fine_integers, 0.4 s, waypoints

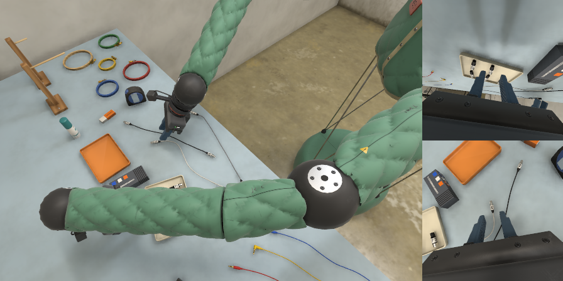R 874 392 856, 49 18 -85, 34 -94 0, 32. L 853 652 857, -47 -34 -82, 59 -81 0, 32. Camera 604 818 1527, 13 -53 -84, -98 -19 -3
87362,39211,85568,-28934,-5147,-8158,3161,85289,65237,85747,26893,8845,-8536,3161

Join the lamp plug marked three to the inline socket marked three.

89100,39883,84491,-28979,-5039,-8149,1761,83528,64116,84865,26823,8962,-8533,1961
